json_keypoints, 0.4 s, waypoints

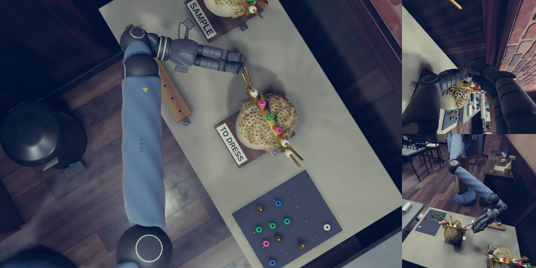R 876 -839 241, -18 -96 -20, -25 -15 96, 8, tips 0 -17 176, 15 11 176, -15 17 178. Base. Camera 574 -757 1520, 9 1 -100, -2 -100 -1
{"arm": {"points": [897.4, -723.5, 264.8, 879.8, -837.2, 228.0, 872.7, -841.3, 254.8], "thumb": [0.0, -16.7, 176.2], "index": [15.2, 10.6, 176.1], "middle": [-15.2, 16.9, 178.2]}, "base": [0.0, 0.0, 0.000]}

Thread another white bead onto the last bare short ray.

{"arm": {"points": [873.2, -736.9, 244.1, 854.5, -851.2, 211.1, 849.5, -854.1, 230.2], "thumb": [0.0, -11.0, 174.0], "index": [15.2, 10.3, 176.1], "middle": [-15.2, 9.8, 176.1]}}
